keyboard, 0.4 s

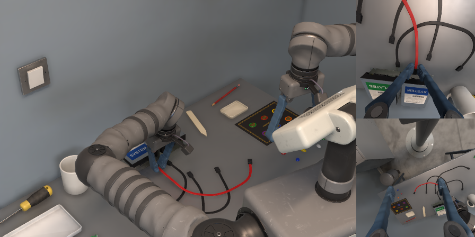R 297 905 1092, 0 100 0, -90 0 -44, 124. L -54 1198 1262, -12 98 14, -76 0 -65, 10. Camera 1249, 0 63 78, 100 -1 0

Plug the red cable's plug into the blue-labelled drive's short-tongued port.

L> a6 f1 w7 x10
